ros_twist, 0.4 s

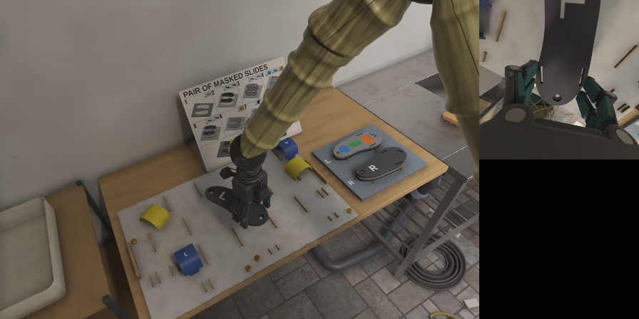R 622 -337 114, 0 1 -100, -35 -94 -1, 80. Base. Camera 392 133 853, 33 -62 -71, -91 -41 -7

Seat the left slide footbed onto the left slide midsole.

twist: {linear: {x: -0.127, y: -0.248, z: -0.005}, angular: {x: 0.00, y: 0.02, z: 0.62}}
gripper: {position: 0.077}
cmd_vel: {linear: {x: 0.000, y: 0.000}, angular: {z: 0.000}}
